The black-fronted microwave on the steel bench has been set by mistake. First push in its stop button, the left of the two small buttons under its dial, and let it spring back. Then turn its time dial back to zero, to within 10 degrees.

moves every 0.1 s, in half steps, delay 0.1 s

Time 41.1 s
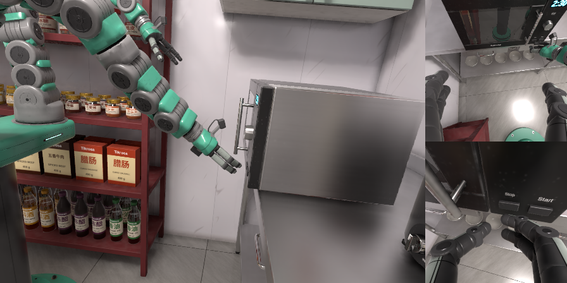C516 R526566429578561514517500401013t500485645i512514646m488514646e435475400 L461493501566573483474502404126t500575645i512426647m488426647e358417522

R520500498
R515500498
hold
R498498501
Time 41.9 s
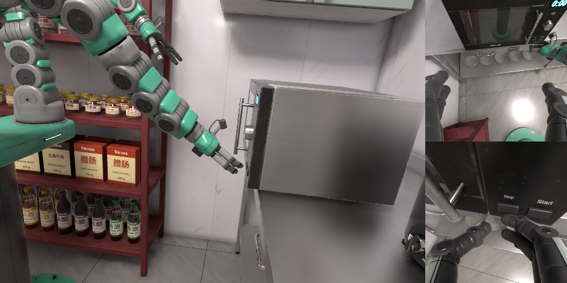C516 R523565429579560513517500401013t500485645i512515647m488514646e433475399 L461493501566573483473502404126t500575645i512426647m488426647e358417522

R485498502i500499499
hold
hold
R497492497500502494500t500496500i500504500m500504500
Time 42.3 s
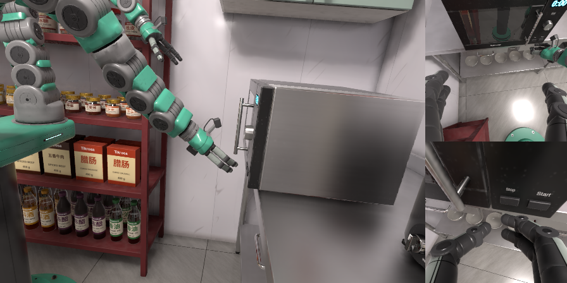C516 R521565429579560513517500401013t500485645i512514646m488514646e432474399 L461493501566573483473502404126t500575645i512426647m488426647e358417522

R493486496502506488500t500490500i500510500m500510500
R489476495502508480500t500485500i500515500m500515500
R486468492502512473500t500483500i500517500m500517500
R486462492502512467500m500513500
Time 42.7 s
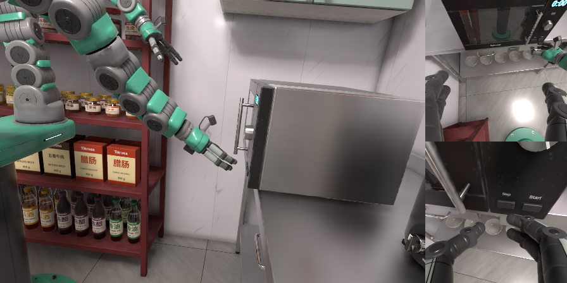C516 R519560427587549509511499401039t500471645i512527646m488527646e429476396 L461493501566573483473501404126t500575645i512426647m488426647e358417522

R486462492502514465500i500508500
R491458489502514465500
R493456488502514465500e495526509
R500452485501514463500
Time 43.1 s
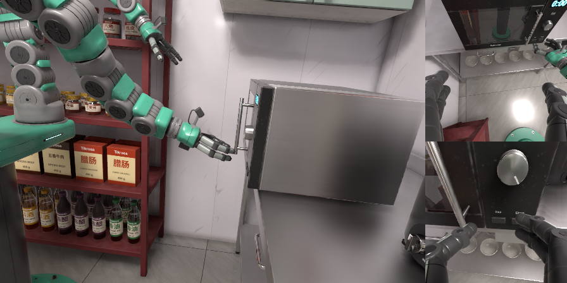C516 R517551425596528501502499400054t500464645i512535646m488535646e426481395 L461493501566573483473502404126t500575645i512426647m488426647e358417522

R507448483499514462500
R519452485500514466500
R529456486500512473500
R535470490500508481500
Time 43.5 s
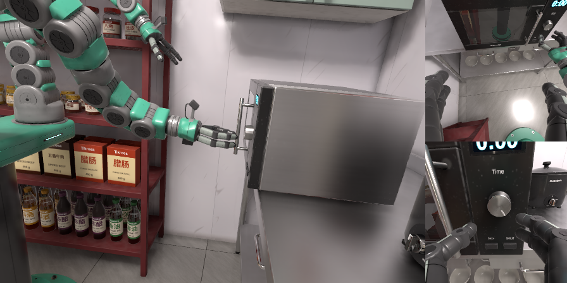C516 R521540422600506493493500400054t500464645i512535646m488535646e428485398 L461493501566573483473502404126t500575645i512426647m488426647e358417522

R535480490500504487500
R531492495
R524498497
R513502500
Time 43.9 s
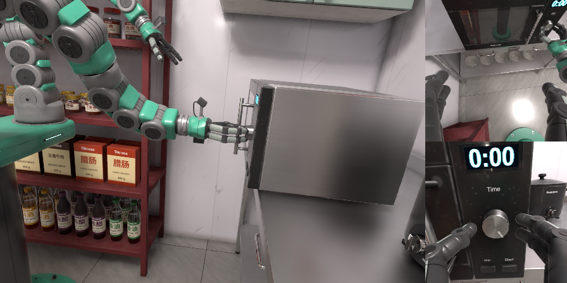C516 R527537420600500491491500400054t500464645i512535646m488535646e430487400 L461493501566573483474502404126t500575645i512426647m488426647e358417522

hold
hold
hold
R502500499498502499500t500505500i500495500m500495500
R504500499t500511500i500489500m500489500
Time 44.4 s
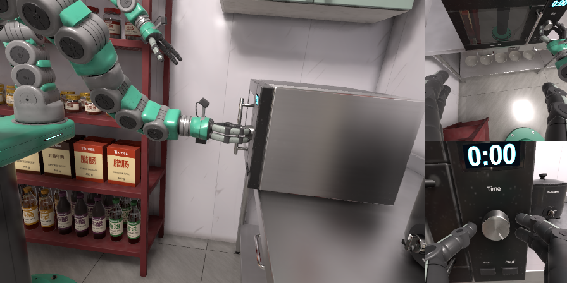C516 R528538420600500491491500400053t500465645i512535646m488534646e431487400 L461493501566573483473502404126t500575645i512426647m488426647e358417522

Rt500512500i500488500m500488500
R502500499t500512500i500488500m500488500
Rt500502499i500500499m500500499
R502500499496500501500t500509496i500496498m500496498
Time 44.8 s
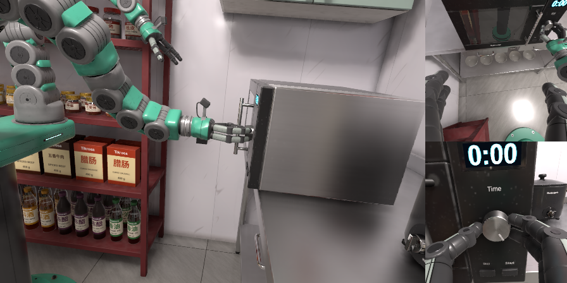C516 R528538420600500491491499400034t500473646i512524647m488524647e431487401 L461493501566573483473502404126t500575645i512426647m488426647e358417522

R502500499474500503500t500519492i500489496m500489496
R501500498448500505500t500524490i500484495m500484495
R499500498423502506500
R499500498407502509500t500525491i500483495m500483495
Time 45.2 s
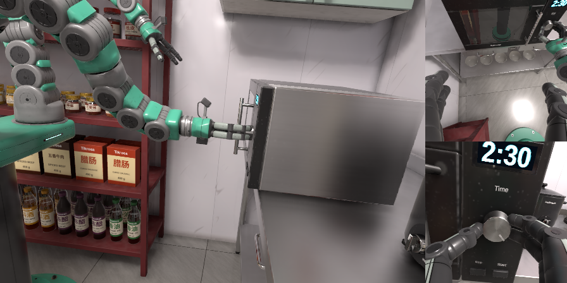C516 R529538420600500490491467406031t500475644i512523645m488523645e432485405 L461493501566573483474502404126t500575645i512426647m488426647e358417522

R499500498399500509500
R499500498397500510500
R499498498399500509500
R501498498399502509500
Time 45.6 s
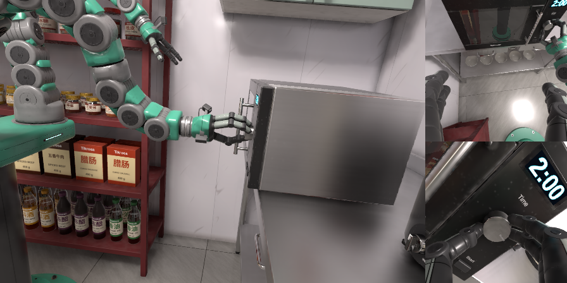C516 R528538420600500491495413451031t500475645i512523646m488523646e432482417 L461493501566573483474502404126t500575645i512426647m488426647e358417522

R501498498399502509500
R501498498398502511500
R501498498398500511500
R501498498399500509500
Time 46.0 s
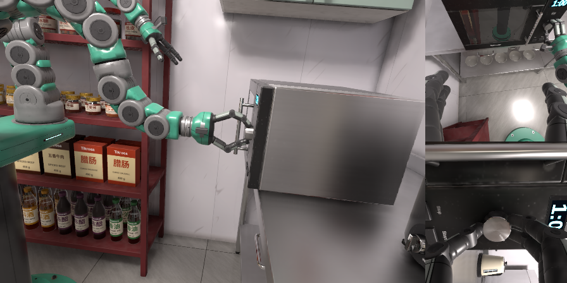C516 R528538420600500491502402522031t500475645i512523646m488523646e429482428 L461493501566573483474502404126t500575645i512426647m488426647e358417522

R501498498399500509500
R500498500403502508500
R500498500420502507500
R500498500444500506500
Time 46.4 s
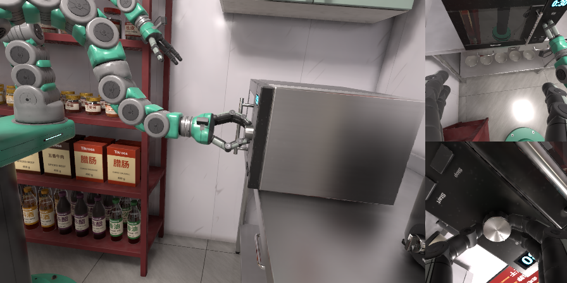C516 R528538420600500490507437578031t500476645i512523646m488523646e424486436 L461493501566573483474502404126t500575645i512426647m488426647e358417522

R500498500470500503500
hold
hold
hold
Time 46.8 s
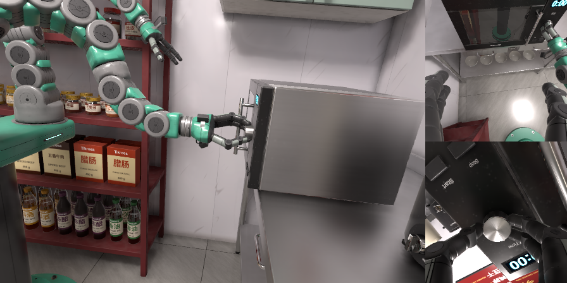C516 R528538420600500490508448585031t500475645i512523646m488523646e424486437 L461493501566573483473502404126t500575645i512426647m488426647e358417522

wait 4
Rt500513496i500491497m500491497
R498498499t500501500i500499500m500499500
R498498501t500499500i500501500m500501500
R496498501t500499500i500502500m500502500
R494498500t500499500i500502500m500502500
R487500500t500498500i500503500m500503500
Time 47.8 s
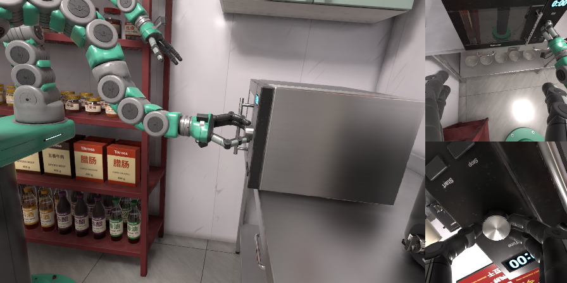C516 R528537420600500490508448585036t500473645i512526646m488525646e423486437 L461493501566573483473502404126t500575645i512426647m488426647e358417522

R476500503t500491499i500508500m500509500
R461500505t500485499i500514500m500514500
R442494505501500511500t500483500i500518500m500518500
R427488507502500520500t500486500i500515500m500515500
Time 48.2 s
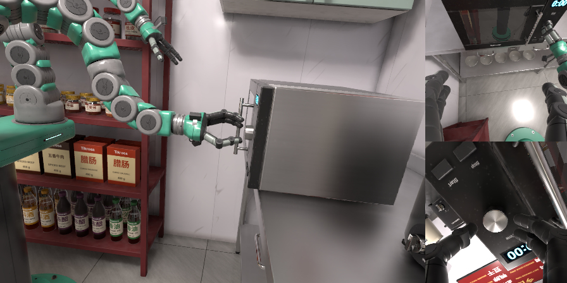C516 R520537421600502491509448585061t500460645i512538646m488538646e417483440 L461493501566573483473502404126t500575645i512426647m488426647e358417522

R422478508502502528500
R425472506503502532500t500496500m500505500
R439470507503502532500
R455474503502502528500
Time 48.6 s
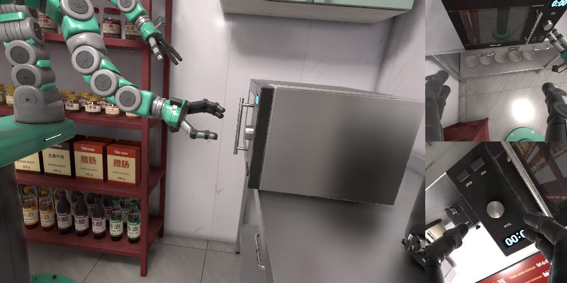C516 R505532423597522491519449584078t500451645i512547646m488547646e401466443 L461493501566573483473501404126t500575645i512426647m488426647e358417522

R477484501501502517500
R492496500
hold
hold
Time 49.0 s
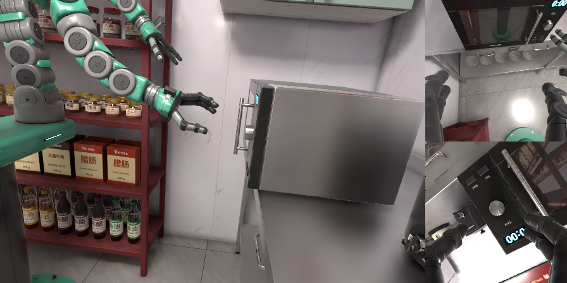C516 R502530423595529491523450583079t500451645i512547646m488547646e397461442 L461493501566573483473502404126t500575645i512426647m488426647e358417522

hold
hold
hold
R499500498
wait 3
